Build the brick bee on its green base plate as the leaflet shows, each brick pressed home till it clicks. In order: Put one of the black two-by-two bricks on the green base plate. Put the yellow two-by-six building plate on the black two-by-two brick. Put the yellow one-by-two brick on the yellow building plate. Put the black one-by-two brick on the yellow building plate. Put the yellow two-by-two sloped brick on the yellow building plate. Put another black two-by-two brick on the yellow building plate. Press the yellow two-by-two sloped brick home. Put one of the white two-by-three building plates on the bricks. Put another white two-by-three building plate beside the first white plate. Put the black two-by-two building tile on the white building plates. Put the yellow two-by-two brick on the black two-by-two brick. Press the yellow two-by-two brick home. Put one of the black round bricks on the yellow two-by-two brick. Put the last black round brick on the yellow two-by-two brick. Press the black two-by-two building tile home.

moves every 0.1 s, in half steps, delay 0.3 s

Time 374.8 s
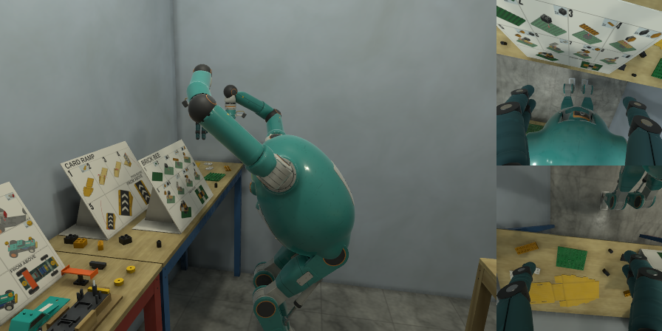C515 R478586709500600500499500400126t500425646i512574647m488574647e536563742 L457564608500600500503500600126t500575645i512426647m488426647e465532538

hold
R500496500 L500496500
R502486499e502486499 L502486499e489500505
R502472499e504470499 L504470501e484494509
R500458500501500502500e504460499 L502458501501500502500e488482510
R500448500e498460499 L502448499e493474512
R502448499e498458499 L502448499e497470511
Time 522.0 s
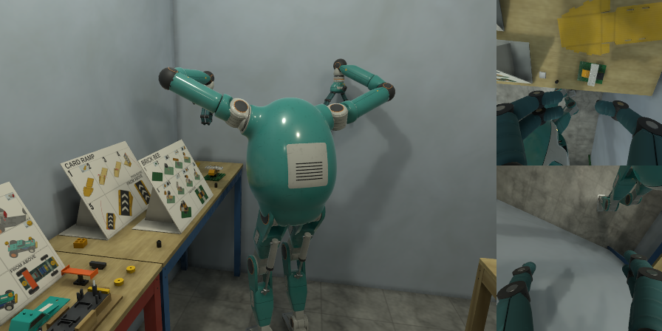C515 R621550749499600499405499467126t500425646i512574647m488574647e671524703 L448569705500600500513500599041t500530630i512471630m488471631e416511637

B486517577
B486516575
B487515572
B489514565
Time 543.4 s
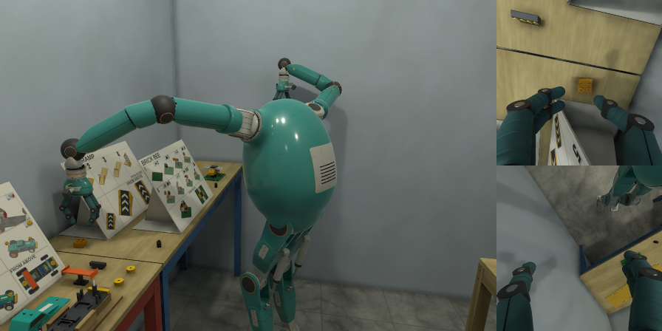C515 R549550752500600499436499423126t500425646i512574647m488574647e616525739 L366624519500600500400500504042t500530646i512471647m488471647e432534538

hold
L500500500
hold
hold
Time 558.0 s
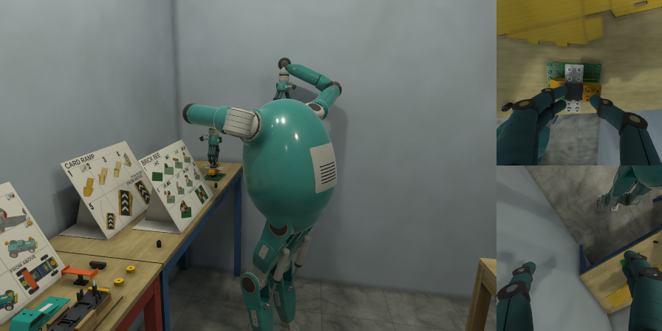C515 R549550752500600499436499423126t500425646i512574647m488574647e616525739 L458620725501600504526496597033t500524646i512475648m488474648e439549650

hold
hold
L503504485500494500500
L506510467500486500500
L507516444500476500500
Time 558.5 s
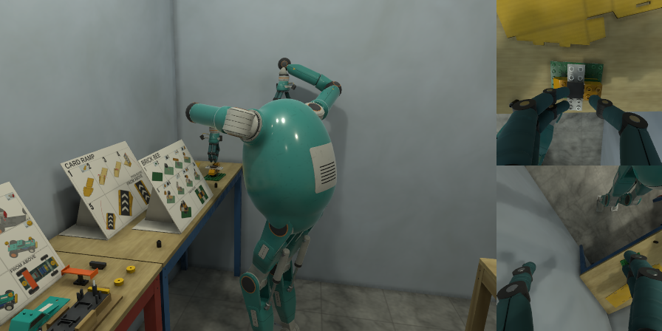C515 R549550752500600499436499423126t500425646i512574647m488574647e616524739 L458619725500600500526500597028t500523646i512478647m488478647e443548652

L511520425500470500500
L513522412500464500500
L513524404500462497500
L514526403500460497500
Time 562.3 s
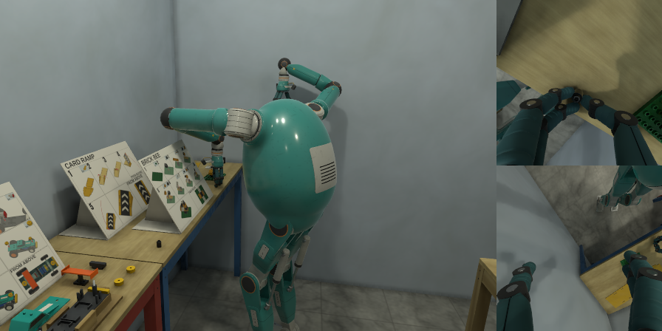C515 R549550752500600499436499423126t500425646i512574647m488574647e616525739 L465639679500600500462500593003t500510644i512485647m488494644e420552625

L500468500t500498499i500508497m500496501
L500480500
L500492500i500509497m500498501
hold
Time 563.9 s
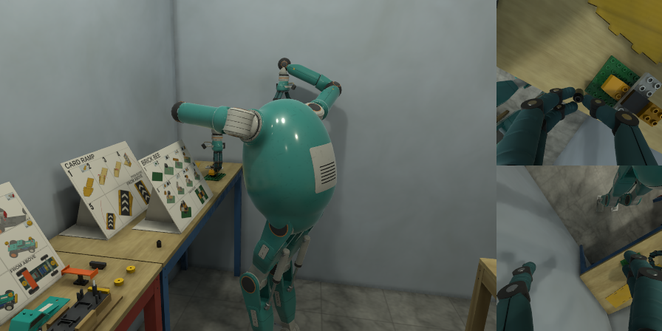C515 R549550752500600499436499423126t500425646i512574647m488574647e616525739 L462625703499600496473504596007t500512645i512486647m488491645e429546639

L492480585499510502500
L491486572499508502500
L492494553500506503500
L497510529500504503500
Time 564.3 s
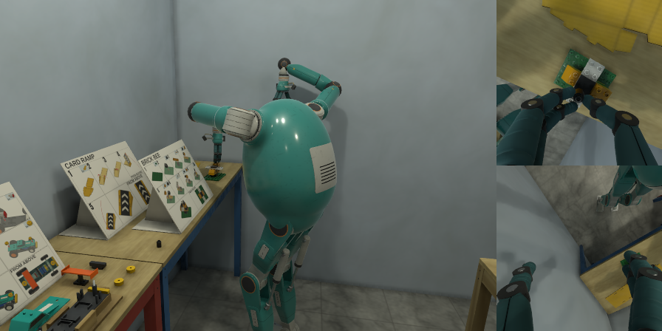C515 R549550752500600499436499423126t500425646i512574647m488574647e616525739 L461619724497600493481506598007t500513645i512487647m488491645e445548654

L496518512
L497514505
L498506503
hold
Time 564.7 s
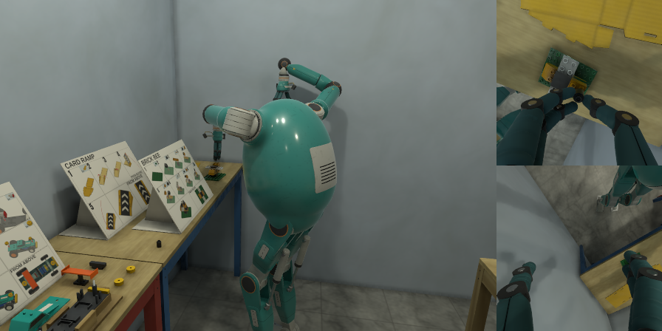C515 R549550752500600499436499423126t500425646i512574647m488574647e616525739 L460620733496600493485507599007t500513645i512487647m488491645e461552663

hold
hold
L500500500
hold
hold
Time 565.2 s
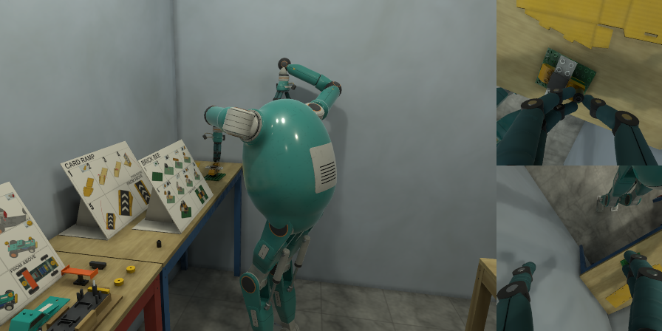C515 R549550752500600499436499423126t500425646i512574647m488574647e616525739 L459621734496600493485506599007t500513645i512487647m488491645e462553664

L498504499502500497500
L498506499502500494500
L498506499
L501506498501502498500
hold
L500504500500500500500
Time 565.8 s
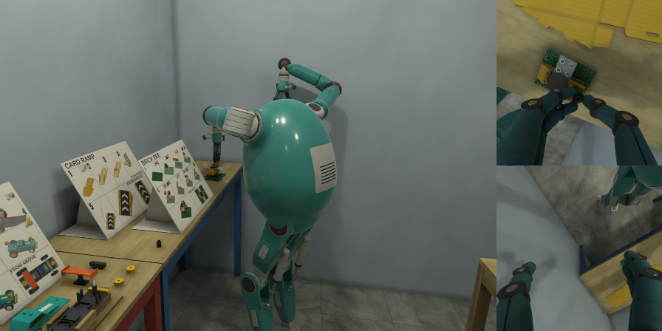C515 R549550752500600499436499423126t500425646i512574647m488574647e616525739 L459621734498600494485506599007t500513645i512487647m488491645e460553663

L500506500
L500506500
L500506500
hold
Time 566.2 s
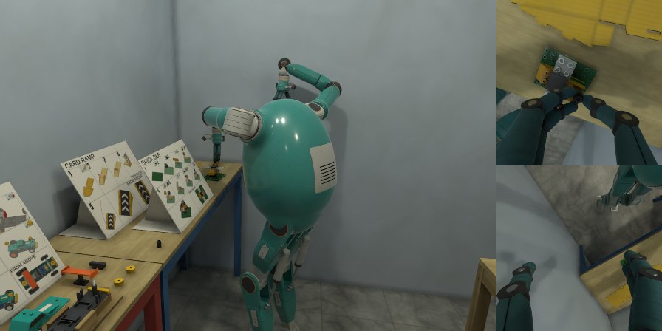C515 R549550752500600499436499423126t500425646i512574647m488574647e616525739 L459622734498600494486505599007t500513645i512487647m488491645e460553663

hold
hold
L501506498
L501508498502500501500
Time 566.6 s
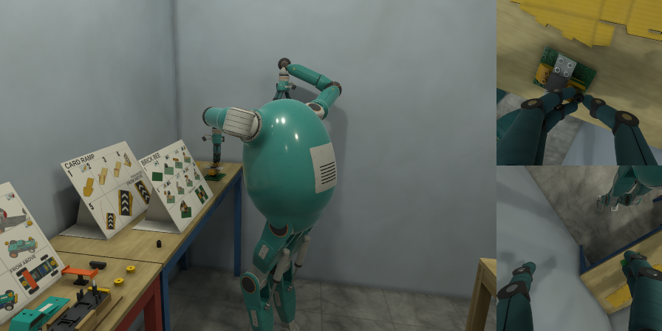C515 R549550752500600499436499423126t500425646i512574647m488574647e616525739 L459623734498600494486505599007t500513645i512487647m488491645e460554663

L500510500
L500508500503500500500
L501508498t500495498
Lt500494498m500501500
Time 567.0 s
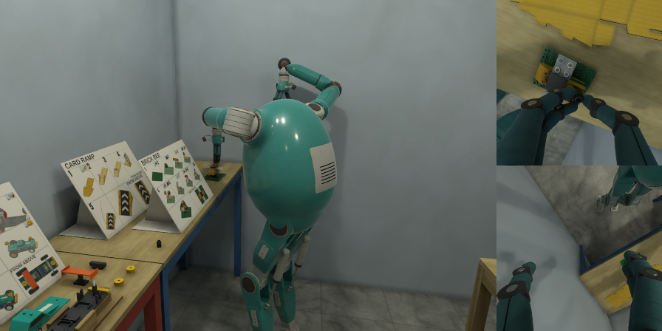C515 R549550752500600499436499423126t500425646i512574647m488574647e616525739 L460623733498600495486505599007t500513645i512487646m488491645e459554662

L500508500i500508498
Lt500493498m500502500
hold
Lm500501500
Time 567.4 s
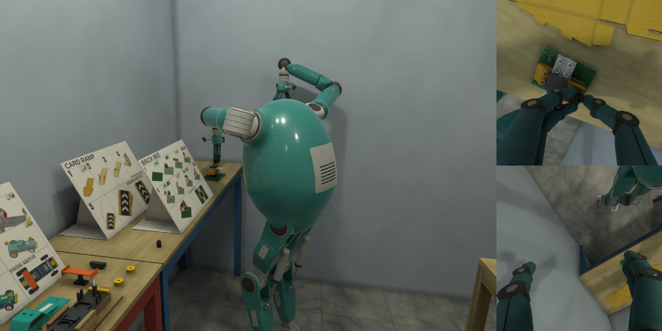C515 R549550752500600499436499423126t500425646i512574647m488574647e616525739 L459623733498600496486503599007t500513645i512487646m488491645e458553662

Lt500494498i500507498m500499500
Lt500496498
Lt500497499i500505499
L501504498t500499500i500502500m500500501
L500502500t500501500i500499500m500501500
L500502500t500502500i500498500m500499500
Lt500503500i500496500m500497500
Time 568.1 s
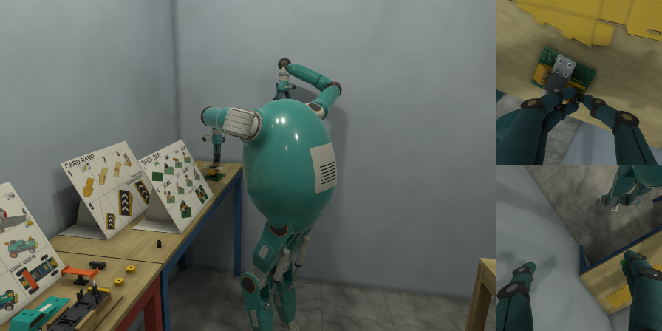C515 R549550752500600499436499423126t500425646i512574647m488574647e616525739 L459623734498600496486504599007t500513645i512487646m488492645e458554662

Lt500504500i500495500m500495500
hold
Li500495501
hold
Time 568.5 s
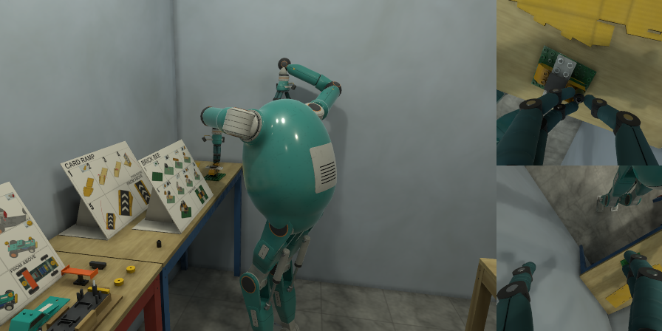C515 R549550752500600499436499423126t500425646i512574647m488574647e616525739 L459623734498600496486504599010t500515646i512486646m488491645e458553662

L501502498i500496501
hold
hold
hold
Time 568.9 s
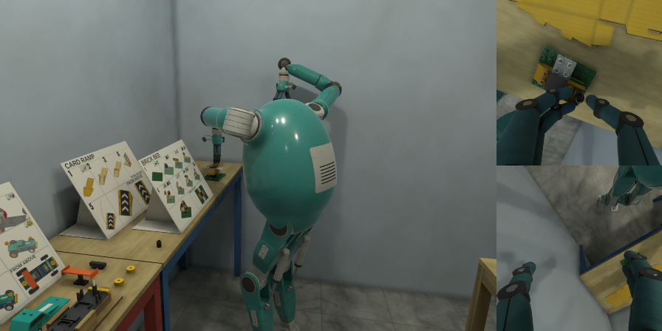C515 R549550752500600499436499423126t500425646i512574647m488574647e616525739 L459623734498600496486504599017t500518646i512482646m488487645e458553662

L500484500
L498464496
L484442484500496500500t500501500i500501500m500498500
L466434464500490500500t500504500i500499500m500493501
L440446436501484498500m500493501
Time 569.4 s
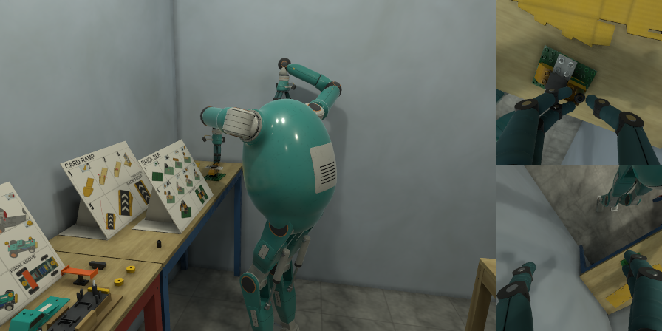C515 R549550752500600499436499423126t500425646i512574647m488574647e616525739 L460622733498600496486504599018t500518646i512480646m488487645e457553662

L419466414503478500500m500494501
L410476402501474498500
L411476401501474498500t500501500m500498501
L411476401501476498500
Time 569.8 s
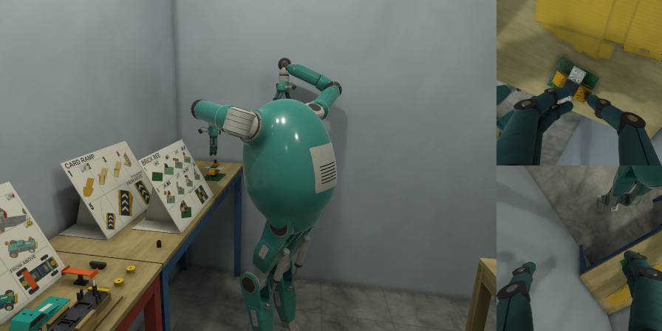C515 R549550752500600499436499423126t500425646i512574647m488574647e616525739 L453610726498600496479503598023t500521646i512479647m488482646e445544654

L411476401501476498500
L412476399501474498500e451476395
L417478395501474498500e460476394
L425482391501474498500
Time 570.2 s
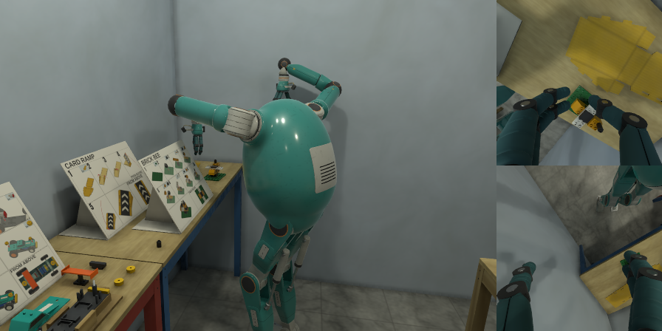C515 R549550752500600499436499423126t500425646i512574647m488574647e616525739 L433605705499600498462501592027t500523646i512479647m488479647e425538632

L431488386500474497500
L440486380500474500500
L451490375500474500500
L460496372500474500500
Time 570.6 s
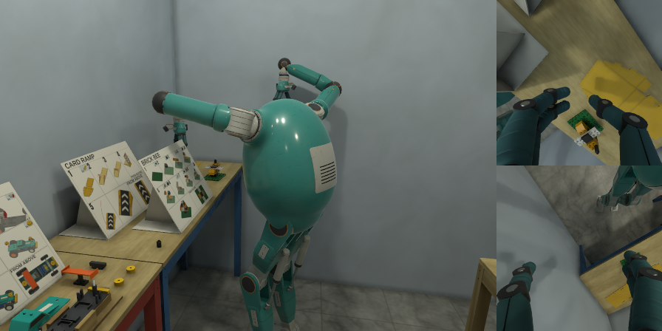C515 R549550752500600499436499423126t500425646i512574647m488574647e616525739 L415600683500600500445500583027t500523646i512479647m488479647e416534608

L467498369498476499500
L473500368498476499500e524488385
L475502368498474499500e535484388
L475502368500474500500
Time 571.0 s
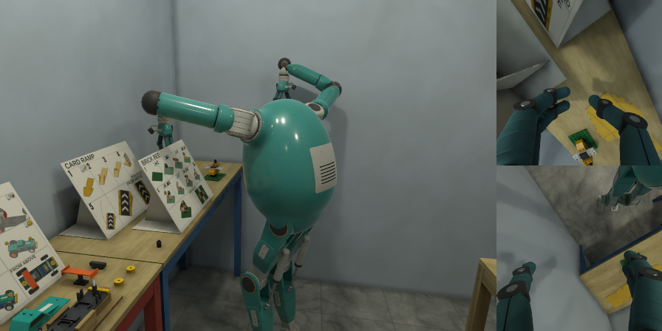C515 R549550752500600499436499423126t500425646i512574647m488574647e616525739 L404598656500600501430499571027t500523646i512479647m488479647e414532582

L475502368498474499500
L477502366498476499500
L475502368500476500500
L475502368500474500500
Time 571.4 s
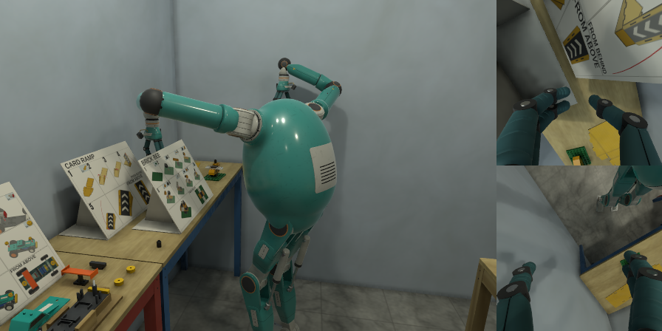C515 R549550752500600499436499423126t500425646i512574647m488574647e616524739 L398598628500600501417499556027t500523646i512479647m488479647e421529557

L477500366498474499500
L477500366498476499500
L475502368498476499500
L475502368499474502500
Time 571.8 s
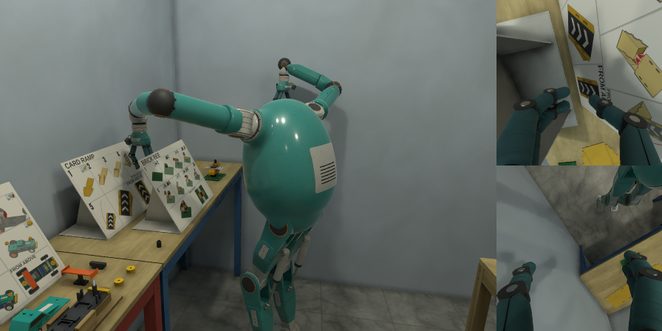C515 R549550752500600499436499423126t500425646i512574647m488574647e616524739 L393598600500600501408500540027t500523646i512479647m488479647e434528537

L477502369499474502500e546500466
L478502367500474500500
L478502367500474500500
L491508367497472500500
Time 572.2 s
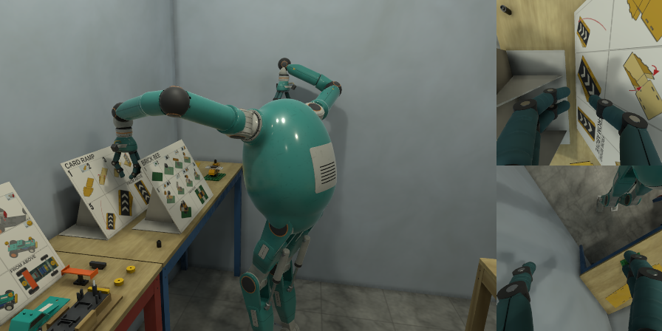C515 R549550752500600499436499423126t500425646i512574647m488574647e616524739 L387599571500600501402500522027t500523646i512479647m488479647e447526527

L508518374497470500500
L543534391500468500500e550498474
L574548412500468500500e568498469
L598558447499472502500e579492470
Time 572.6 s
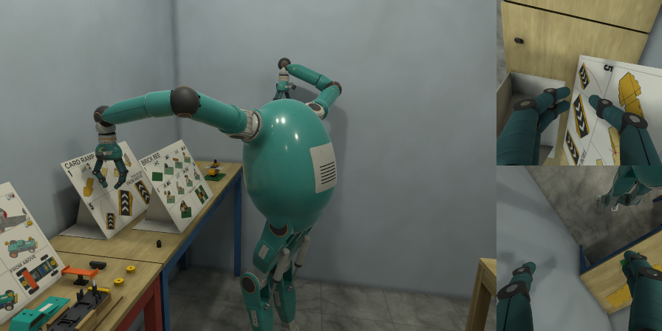C515 R549550752500600499436499423126t500425646i512574647m488574647e616525739 L383599543500600500400500502027t500523646i512479647m488479647e454525522

L612564473497476500500e582488477
L616564488500478500500e573472490
L612564493500478500500e548450509
L598560496500484500500e516444523
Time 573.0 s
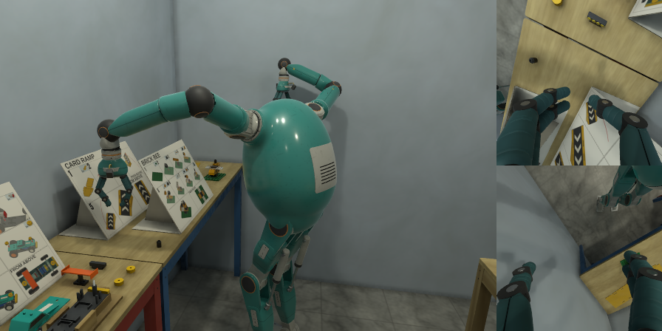C515 R549550752500600499436499423126t500425646i512574647m488574647e616525739 L397609524500600500402500480027t500523646i512479647m488479647e467524516

L577558498501490498500e489454526
L553548498e474472523
L530532499500498500500e474484516
L514518500e484492509
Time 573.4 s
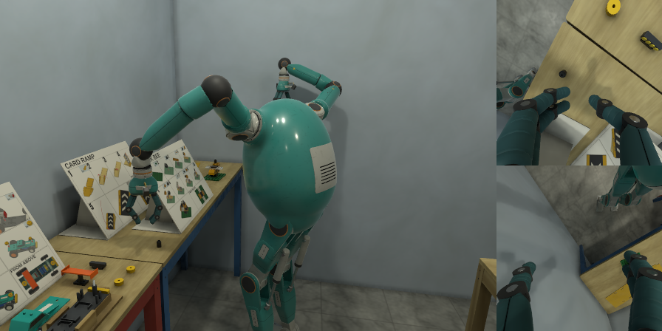C515 R549550752500600499436499423126t500425646i512574647m488574647e616524739 L421623522499600500406499465027t500523646i512479647m488479647e478516517

hold
hold
hold
hold
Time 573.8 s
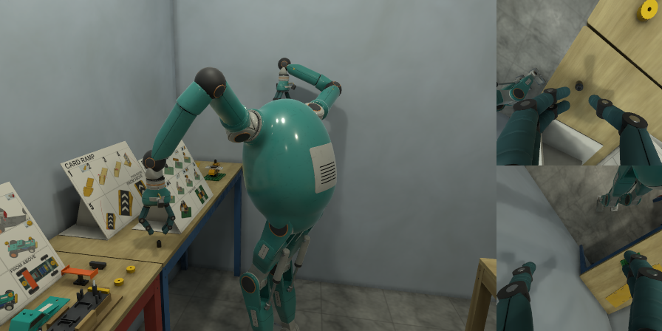C515 R549550752500600499436499423126t500425646i512574647m488574647e616525739 L429630521500600500407500463027t500523646i512479647m488479647e473511521

hold
hold
L498498499
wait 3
L500512500
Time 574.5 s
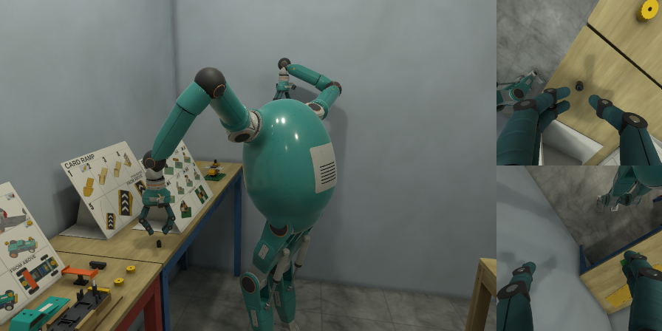C515 R549550752500600499436499423126t500425646i512574647m488574647e616525739 L428630521500600500407500463027t500523646i512479647m488479647e473511521

L498526499
L498534499
L498534499
L500528500
L500520500
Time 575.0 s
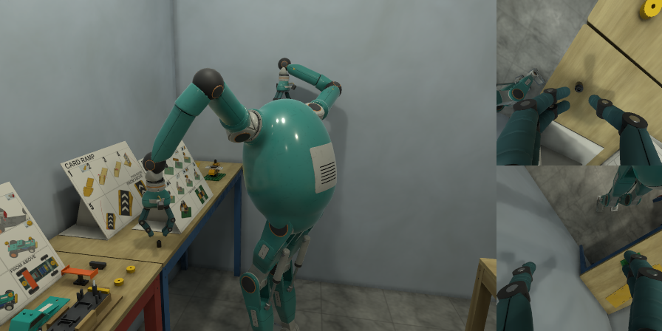C515 R549550752500600499436499423126t500425646i512574647m488574647e616525739 L428633521500600500407500463027t500523646i512479647m488479647e471513521

L501512498
L500506500
L500502500
hold
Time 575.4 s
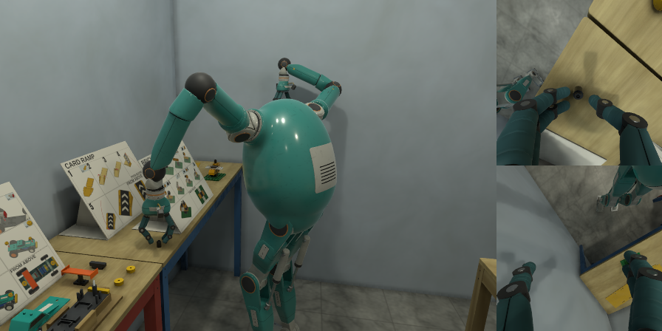C515 R549550752500600499436499423126t500425646i512574647m488574647e616525739 L428639521500600500407500463027t500523646i512479647m488479647e466515521

Lt500495500i500505500m500505500
Lm500506500
Lt500494500i500505500
Lt500494500i500505500m500506500
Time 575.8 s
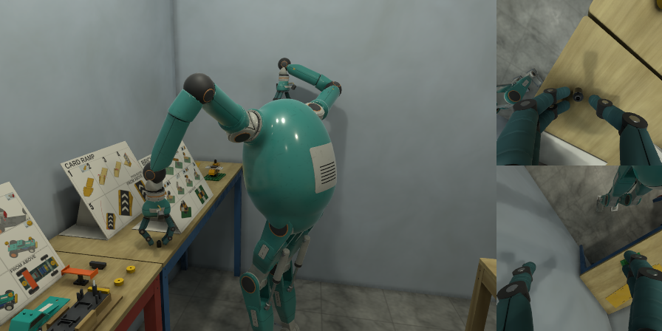C515 R549550752500600499436499423126t500425646i512574647m488574647e616525739 L428640521500600500407500463027t500523646i512479647m488479647e465516521

Lt500495500i500505500m500505500
Lt500494497i500505498m500506498
Lt500498500i500503500m500502500
Lt500496499i500503499m500503499
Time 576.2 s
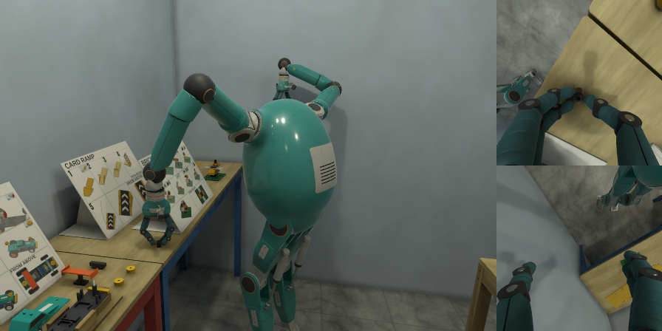C515 R549550752500600499436499423126t500425646i512574647m488574647e616525739 L428640521500600500407500463014t500516646i512484647m488485647e465516521

Lt500493498i500507498m500505499
Lt500489495i500509496m500507497
Lt500493497i500508497m500504498
L500496500t500495498i500507497m500501499
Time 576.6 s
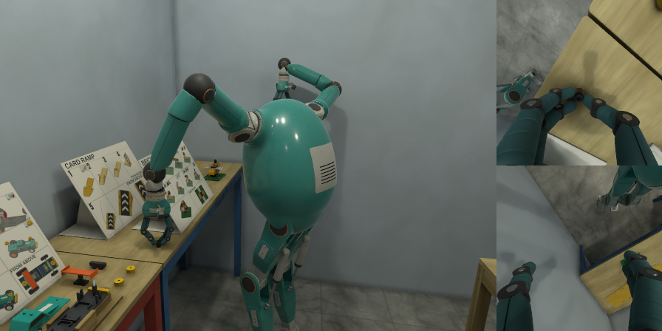C515 R549550752500600499436499423126t500425646i512574647m488574647e616525739 L428640521500600500407500463008t500513645i512486647m488489646e465516521

L500492500t500498500i500507498m500499501
L500480500i500506498m500498501
L500470500
L500466500t500498499
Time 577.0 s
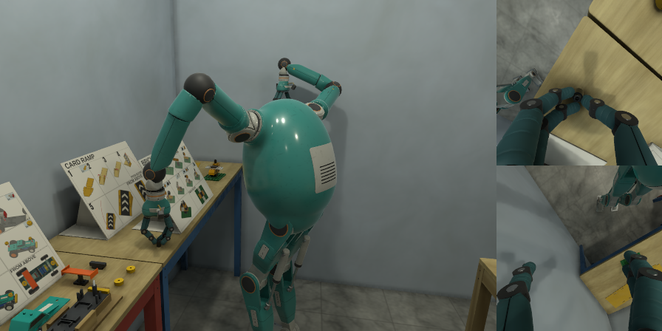C515 R549550752500600499436499423126t500425646i512574647m488574647e616525739 L428639521500600500407500463004t500511644i512485647m488494644e465516521

L502468501i500504499m500498501e529488496
L502480501t500499500m500498501
Lt500499500m500498501
hold
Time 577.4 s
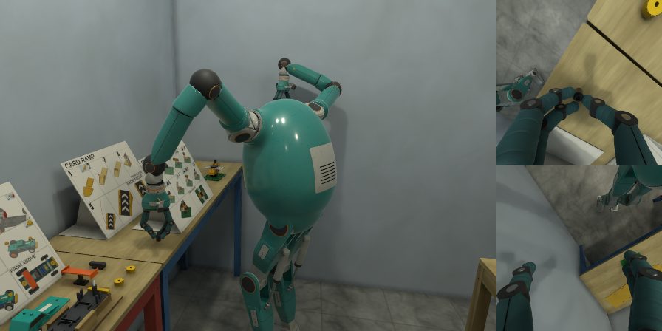C515 R549550752500600499436499423126t500425646i512574647m488574647e616525739 L428633521500600500407500463006t500512645i512486647m488493645e470513521

L498500499i500503499m500498500
L496498499t500499499
L484490501500504500500
L466478503500506500500i500502499
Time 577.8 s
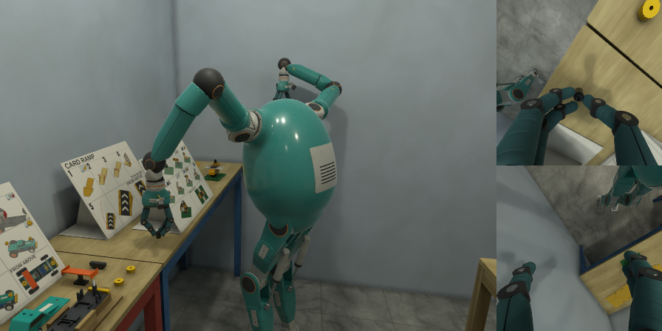C515 R549550752500600499436499423126t500425646i512574647m488574647e616524739 L428631521500600500407500463008t500513646i512486647m488491646e472512521

L441460505500510500500t500497499i500504499m500501500
L416446505500516500500t500495498i500505498m500503499
L398434506500520500500t500494498i500506498m500504499
L389428508500520500500e463524501
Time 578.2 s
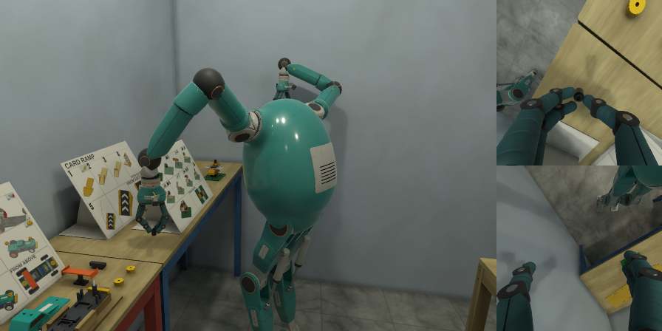C515 R549550752500600499436499423126t500425646i512574647m488574647e616524739 L423628521500600500406500466009t500514645i512486647m488489646e472512521

L387426518500522500500m500501500e453528504
L391428531500526500500t500497499i500505498
L409434561500528500500m500499500
L431444591500530500500t500498500i500504499m500498501
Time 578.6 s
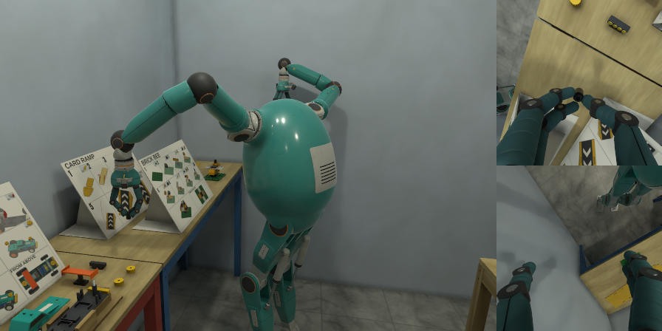C515 R549550752500600499436499423126t500425646i512574647m488574647e616524739 L401613523500600500402500480006t500512645i512486647m488493645e467515521

L463462616499532502500t500499500
L491480631499530502500
L511492637500528500500
L521496637500526500500i500503499m500499500
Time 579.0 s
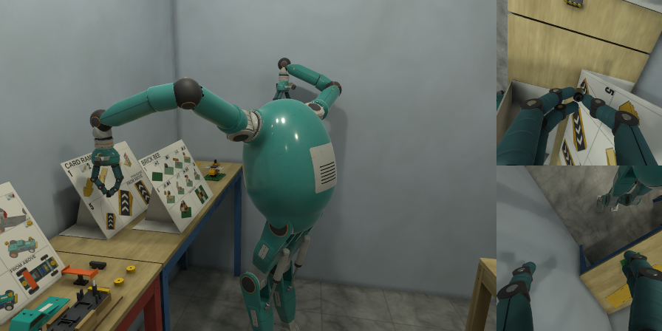C515 R549550752500600499436499423126t500425646i512574647m488574647e616525739 L384600538500600500400500501007t500513646i512486647m488492645e455519524

L524500637500524500500t500499499
L524500637501524498500m500499500
L524500637503526500500
L526500638502526501500
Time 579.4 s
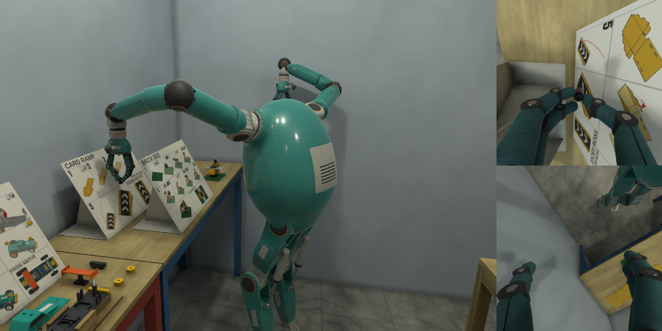C515 R549550752500600499436499423126t500425646i512574647m488574647e616525739 L386598567500600499402500522008t500513646i512486647m488491646e449521527

L526500638500526500500t500497499i500504498m500501500
L524498637501526498500t500496499i500505498e432534569
L524498637501524498500
L524498636500524500500t500496499
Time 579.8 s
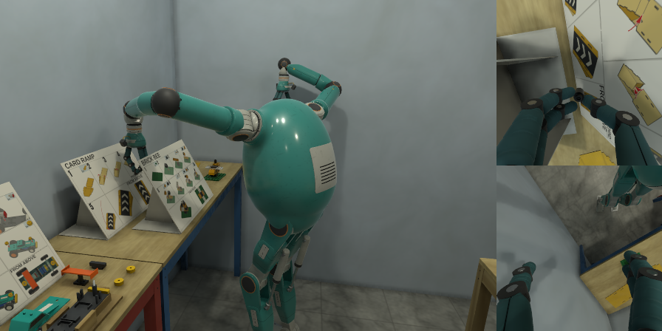C515 R549550752500600499436499423126t500425646i512574647m488574647e616524739 L392598597500600500408500540008t500514645i512486647m488490646e437528534

L527502636500526500500
L526500638502526501500t500497499i500504499
L524498637502524501500t500498499i500503499e461520619
L527500636500524500500m500499500e472514624
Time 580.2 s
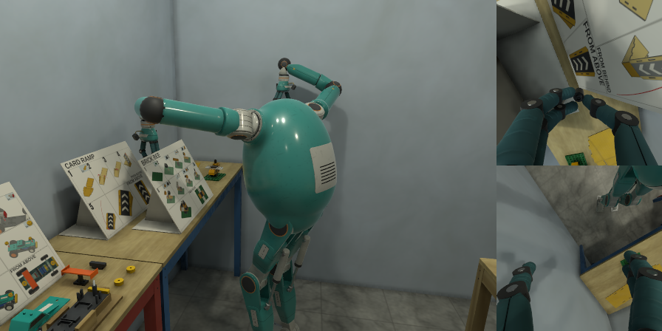C515 R549550752500600499436499423126t500425646i512574647m488574647e616524739 L398598626500600500417500556007t500513645i512486647m488491646e422535552

L533500633500526500500t500499500
L540506631500526500500i500503499
L550508628502526501500
L560512623500526500500t500498499
